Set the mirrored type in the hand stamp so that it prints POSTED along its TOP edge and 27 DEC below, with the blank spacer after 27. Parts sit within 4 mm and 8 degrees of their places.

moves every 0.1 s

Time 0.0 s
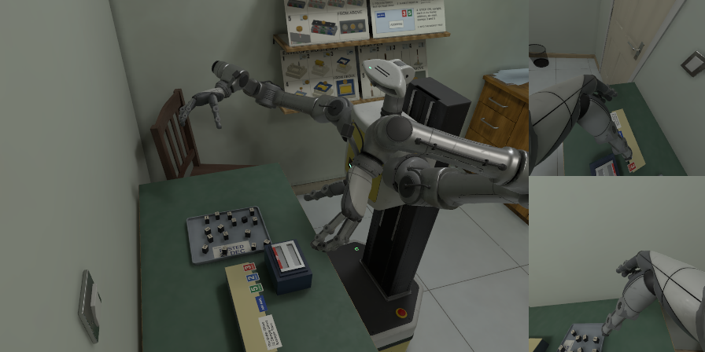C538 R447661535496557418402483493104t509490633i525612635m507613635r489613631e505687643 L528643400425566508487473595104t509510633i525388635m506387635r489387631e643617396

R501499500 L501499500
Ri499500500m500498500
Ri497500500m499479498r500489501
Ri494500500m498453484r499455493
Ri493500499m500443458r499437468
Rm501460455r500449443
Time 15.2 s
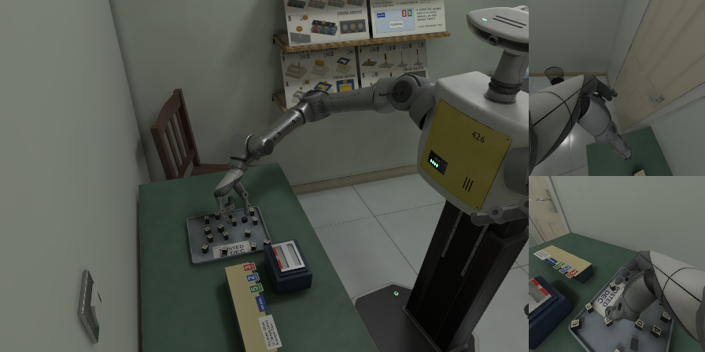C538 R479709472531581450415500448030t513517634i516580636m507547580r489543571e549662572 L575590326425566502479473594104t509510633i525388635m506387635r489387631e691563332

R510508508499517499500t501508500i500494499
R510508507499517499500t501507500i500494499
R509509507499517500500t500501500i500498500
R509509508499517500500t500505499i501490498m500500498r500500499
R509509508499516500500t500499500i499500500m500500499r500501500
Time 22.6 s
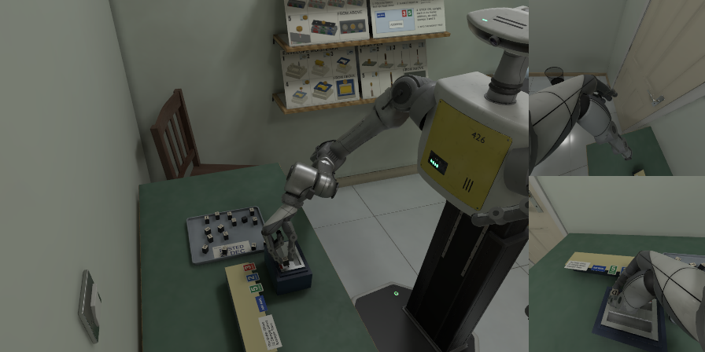C538 R515707427527578444404516476004t516535634i517563635m507549568r489546560e559698538 L575590326425566502479473594104t509510633i525388635m506387635r489387631e691563332

R501503501t500515495
R501503501t500515495
Rt500515495
R499501501t500515495
R498500500t500515495
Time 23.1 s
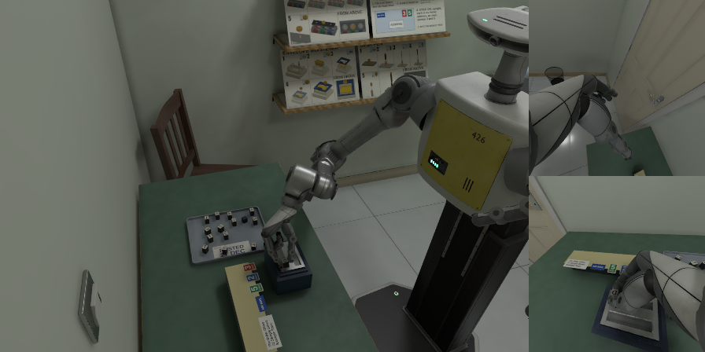C538 R515709427527579444404516476004t516536634i517563635m507549568r489546560e559699537 L575590326425566502479473594104t509510633i525388635m506387635r489387631e691564332

R499500500499500502500t500515495
R501501501498500505500t500515495
R503502502498500508500t499515495
R505503502497500509500t499515495
R505503502497500508500t499515495
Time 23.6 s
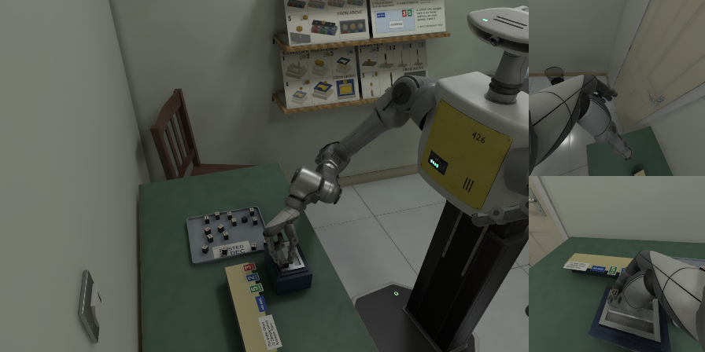C538 R515710427520579442403506476004t516536634i517563635m507549568r489546560e563701539 L575590326425566502479473594104t509510633i525388635m506387635r489387631e691564332

R504504502498500506500t499515495
R502503501t499515495
Rt499515495
Rt499515495
Rt499515495
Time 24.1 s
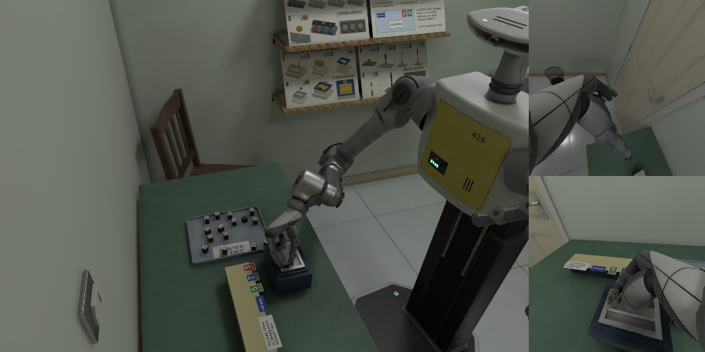C538 R516711427516579441403501476004t516536634i517563635m507549568r489546560e567703539 L575590326425566502479473594104t509510633i525388635m506387635r489387631e691563332

Rt499515495
Rt499507498i501493498
Rt500499500i500499500
Ri500501500
hold
Rt500499500i500501500
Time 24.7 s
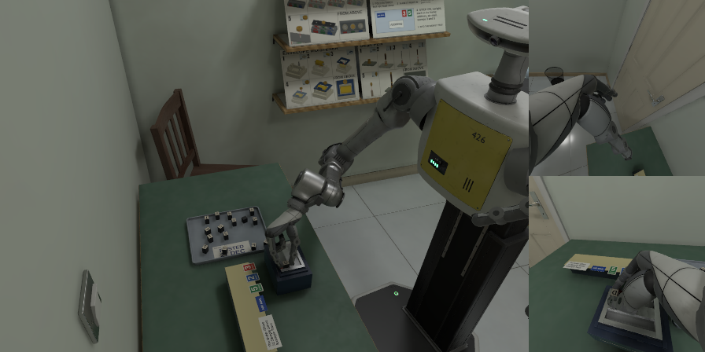C538 R516711427516579441403501476007t516534634i517565636m507549568r489546560e567703539 L575590326425566502479473594104t509510633i525388635m506387635r489387631e691563332

hold
Rt499495500i499505500m500500501r500500501
Rt499494500i499506500m500500502r500498505
Rt499494500m500499507r500497507
Rm500499505r500498507
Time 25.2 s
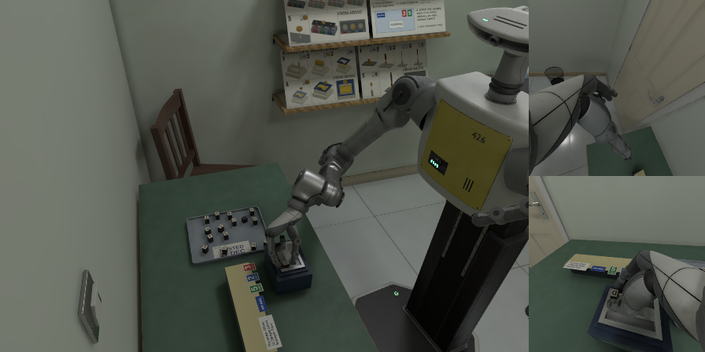C538 R516711427516579441403501476015t515528634i516572636m507548572r489544566e567703539 L575590326425566502479473594104t509510633i525388635m506387635r489387631e691563332

Rt499497500m500499507r500499506
R501499502m500500506
R501495502m500500505
R501489501r500500501
R500481503499501501500t500503500m499500502
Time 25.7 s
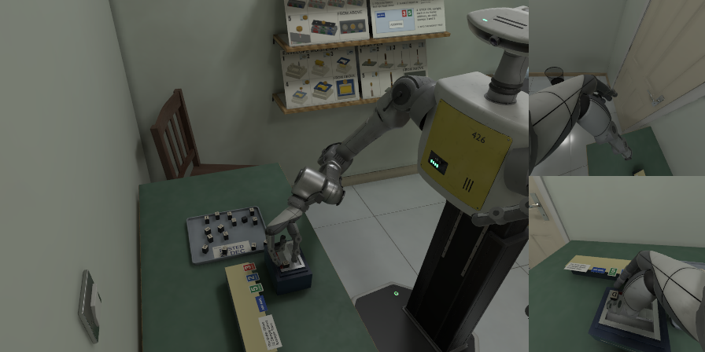C538 R516709427516579441403501476017t515526634i516572636m507547579r489543571e566702539 L575590326425566502479473594104t509510633i525388635m506387635r489387631e691563332

R499474509499503501500t500504500i501495499m499500501e491494503
R498475522499508500500t500501500i500499499e499495510
R496483537498514499500t500501500i500499500e515501518
R495496546497518499500t500501500i499502500e531507521
R495505547496520500500e539511519
